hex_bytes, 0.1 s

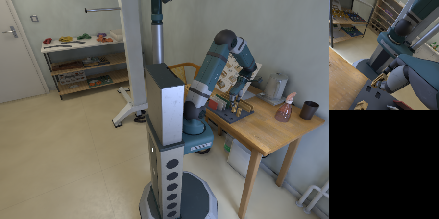R 421 597 941, 6 99 -11, -87 0 -50, 5, tips 15 32 124, 17 59 125, 7 44 64. Base. Camera 1475, -1 56 83, 100 2 0

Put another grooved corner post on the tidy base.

80B8007B4800800800FFF800800800800800800800800800800800800
